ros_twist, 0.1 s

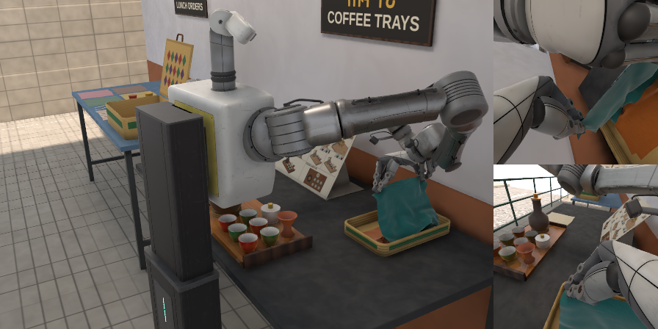R 526 -124 192, -46 5 -89, 11 99 -1, 0, tips 18 45 135, 26 52 135, 6 51 136, -11 51 132. L 712 -150 193, 40 -5 -92, 12 99 0, 0, tips 17 -44 136, 25 -54 136, 7 -52 136, -11 -51 131. Base. Camera -575 -1086 828, 50 79 -36, 83 -55 -4

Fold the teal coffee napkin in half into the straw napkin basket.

right_twist: {linear: {x: 0.003, y: 0.050, z: -0.045}, angular: {x: 0.00, y: 0.00, z: 0.00}}
right_gripper: {position: 0.000}
right_thumb: {thumb_x: 0.000, thumb_y: 0.000, thumb_z: 0.000}
right_index: {index_x: 0.000, index_y: 0.000, index_z: 0.000}
right_middle: {middle_x: 0.000, middle_y: 0.000, middle_z: 0.000}
right_ring: {ring_x: 0.000, ring_y: 0.000, ring_z: 0.000}
left_twist: {linear: {x: 0.007, y: 0.055, z: -0.046}, angular: {x: 0.00, y: 0.00, z: 0.00}}
left_gripper: {position: 0.000}
left_thumb: {thumb_x: 0.000, thumb_y: 0.000, thumb_z: 0.000}
left_index: {index_x: 0.000, index_y: 0.000, index_z: 0.000}
left_middle: {middle_x: 0.000, middle_y: 0.000, middle_z: 0.000}
left_ring: {ring_x: 0.000, ring_y: 0.000, ring_z: 0.000}
cmd_vel: {linear: {x: 0.000, y: 0.000}, angular: {z: 0.00}}
